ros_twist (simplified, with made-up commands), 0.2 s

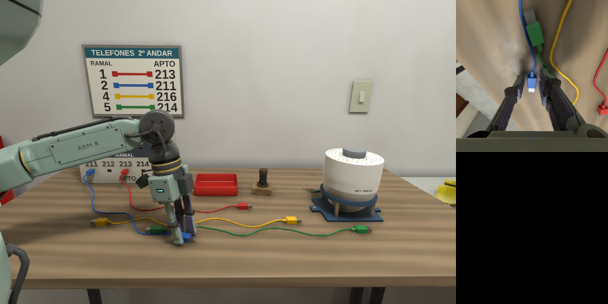R 600 -78 22, -3 -17 -99, 98 -19 0, 28. Base. Camera 134 -243 362, 95 12 -29, 13 -99 1

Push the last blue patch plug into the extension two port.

twist: {linear: {x: 0.000, y: 0.005, z: 0.000}, angular: {x: 0.00, y: 0.00, z: 0.00}}
gripper: {position: 0.028}
cmd_vel: {linear: {x: 0.000, y: 0.000}, angular: {z: 0.00}}
